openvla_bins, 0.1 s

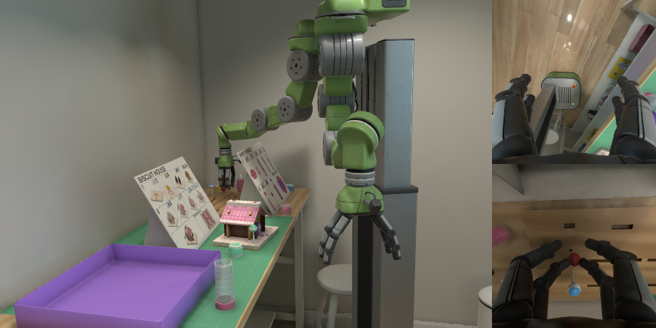R -90 102 2006, 4 98 17, -26 18 -95, 34, tips 18 -25 147, 18 25 146, -18 15 150, -18 -14 149. L 239 189 891, 3 99 16, -100 5 -8, 126, tips 18 74 147, 18 -74 147, -18 -74 147, -18 74 147. Base. Camera 496, -3 -99 -16

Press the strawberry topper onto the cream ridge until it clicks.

125 119 112 129 129 126 69 128 128 128 128 128 128 128 128 128 128 128 128 128 128 128 128 128 128 255 128 128 128 128 128 128 128 128 128 128 128 128 128 128 128
